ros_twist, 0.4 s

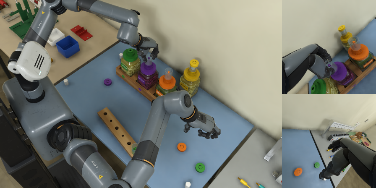R 499 -420 251, -1 -1 -100, 71 -70 0, 85, tips 17 -4 124, 28 97 125, 6 98 124, -13 40 66. L 582 14 233, 3 0 -100, -100 0 -3, 26, tips 17 -26 123, 25 -67 125, 6 -70 124, -14 -43 57. Base. Camera -1 -706 1207, 35 47 -81, 81 -58 1

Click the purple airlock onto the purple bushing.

right_twist: {linear: {x: 0.000, y: 0.000, z: 0.000}, angular: {x: 0.00, y: 0.00, z: 0.00}}
right_gripper: {position: 0.085}
right_thumb: {thumb_x: 0.000, thumb_y: 0.000, thumb_z: 0.000}
right_index: {index_x: 0.000, index_y: 0.000, index_z: 0.000}
right_middle: {middle_x: 0.000, middle_y: 0.000, middle_z: 0.000}
right_ring: {ring_x: 0.000, ring_y: 0.000, ring_z: 0.000}
left_twist: {linear: {x: 0.001, y: 0.000, z: -0.052}, angular: {x: 0.00, y: 0.00, z: 0.00}}
left_gripper: {position: 0.010}
left_thumb: {thumb_x: 0.000, thumb_y: 0.000, thumb_z: 0.000}
left_index: {index_x: 0.000, index_y: 0.000, index_z: 0.000}
left_middle: {middle_x: 0.000, middle_y: -0.005, middle_z: 0.002}
left_ring: {ring_x: 0.000, ring_y: 0.000, ring_z: 0.000}
cmd_vel: {linear: {x: 0.000, y: 0.000}, angular: {z: 0.000}}
